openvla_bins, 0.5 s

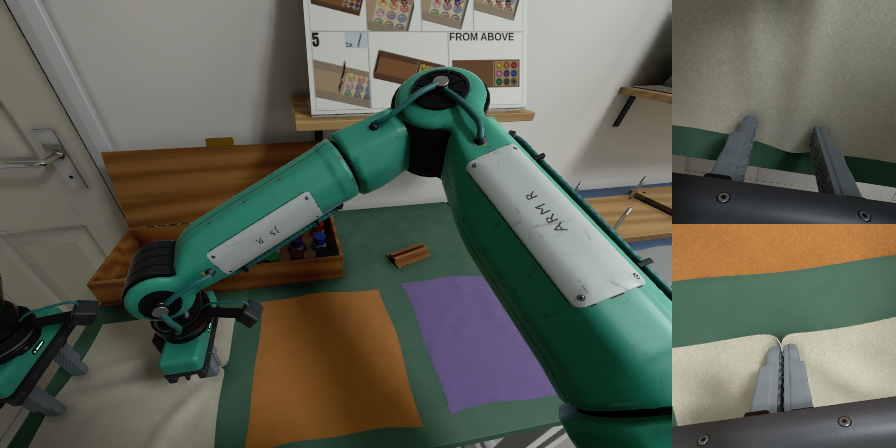R -203 232 442, 0 80 59, 17 59 -79, 2. L -409 248 409, 0 81 59, 17 58 -80, 46. Base. Head -12 36. Camera 462, 0 -81 -59

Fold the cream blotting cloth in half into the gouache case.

128 128 128 128 128 128 3 128 133 132 128 128 128 106 128 128 128 128 128
